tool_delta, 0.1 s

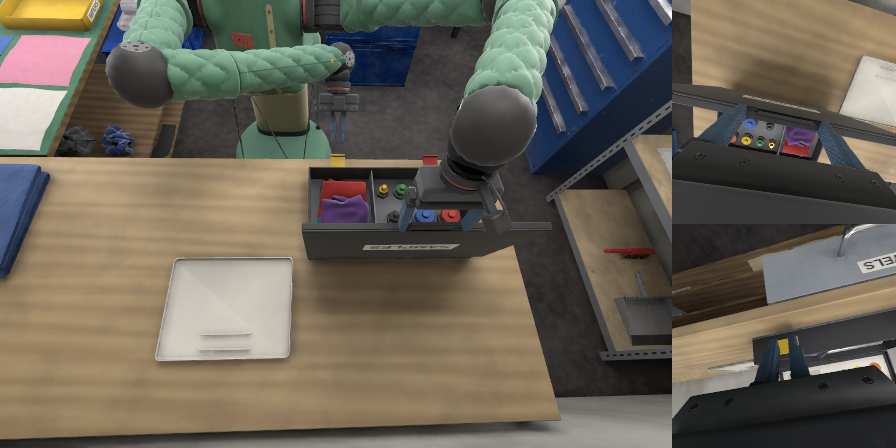R 38 758 641, 1 71 -71, 100 0 2, 14. L 190 481 229, 0 99 -12, -100 0 -2, 100. Base. Camera 825, 4 91 42, 100 -4 0

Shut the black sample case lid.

R500500500 L499500503500500500500 B500500500
